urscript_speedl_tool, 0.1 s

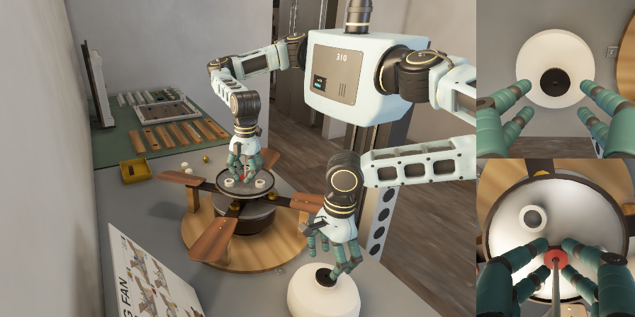R 16 460 787, 0 100 0, 86 0 -51, 13, tips 19 -15 131, 19 14 131, -19 14 131, -19 -14 130. L 196 505 496, 0 100 0, -42 0 91, 54, tips 19 35 131, 19 -35 131, -19 -35 131, -19 35 131. Base. Camera 631, 0 46 89, 100 1 0

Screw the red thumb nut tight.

speedl(in_tool([0.000, 0.000, 0.000, -0.01, 0.00, -2.06]), a=5) # right
rq_move(215) # right
set_thumb([0.000, 0.000, 0.000]) # right
set_index([0.000, -0.016, 0.000]) # right
set_middle([0.000, -0.020, -0.001]) # right
set_ring([0.000, 0.024, -0.010]) # right
speedl(in_tool([0.000, 0.000, 0.000, 0.00, 0.00, 0.00]), a=5) # left
rq_move(133) # left
set_thumb([0.000, 0.000, 0.000]) # left
set_index([0.000, 0.000, 0.000]) # left
set_middle([0.000, 0.000, 0.000]) # left
set_ring([0.000, 0.000, 0.000]) # left
set_base([0.000, 0.000, 0.00])
